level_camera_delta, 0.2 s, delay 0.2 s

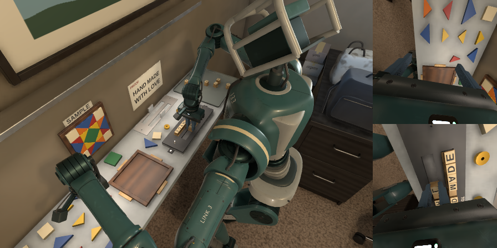R 15 767 697, 0 100 1, -87 0 50, 17. L -256 638 265, -1 100 0, -77 -1 63, 110. Base. Camera 802, -1 73 68, 100 1 0

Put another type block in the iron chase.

R500501501500500500512 L500500500 B500500500
